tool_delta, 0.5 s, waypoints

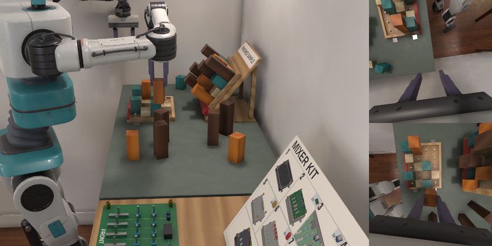R -91 513 1478, 0 100 0, 99 0 -12, 37. L -265 507 1867, 0 100 1, -100 0 -7, 58. Camera 675, 0 42 91, 100 -1 0

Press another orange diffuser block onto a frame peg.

R564433497500501479490 L500500500500500500500
